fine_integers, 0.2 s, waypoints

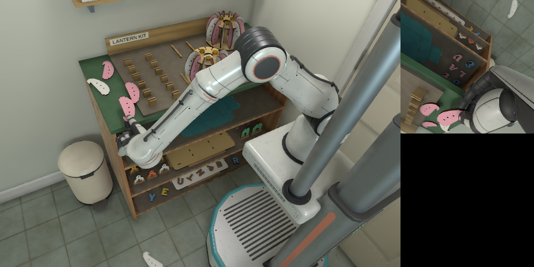R 480 504 910, 100 -6 0, 0 3 -100, 0, tips 21 56 176, 33 77 178, 9 77 178, -14 61 79, -31 59 72. Base. Camera -261 678 1699, 54 -37 -75, -49 -87 7
47951,50359,91022,-11524,12724,-12315,14,2088,5581,17617,3294,7705,17768,867,7746,17756,-1399,6116,7936,-3115,5943,7188,0,0,0

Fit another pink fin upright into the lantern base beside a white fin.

48601,49774,91396,-10868,13230,-12347,0,2488,8979,16117,2992,6006,17068,766,6097,16857,-1415,6163,7908,-3043,5897,7263,4,0,0
